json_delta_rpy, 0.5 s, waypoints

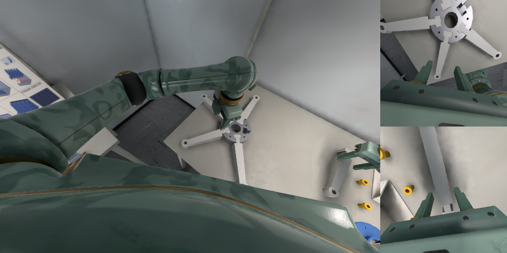R 358 -642 59, 0 1 -100, 49 87 0, 51. L 389 -57 190, 0 0 -100, -89 -46 0, 54. Base. Camera 115 11 617, 45 9 -89, 19 -98 0

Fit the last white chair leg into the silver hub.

{"right": {"position": {"x": 1.0, "y": -0.5, "z": -32.6}, "rotation": {"roll": -0.3, "pitch": -0.1, "yaw": 0.0}}, "left": {"position": {"x": -0.3, "y": 0.4, "z": 0.1}, "rotation": {"roll": -0.3, "pitch": 0.0, "yaw": 0.8}}, "base": {"forward": 0.2, "left": 0.5, "turn_left": 0.0}}
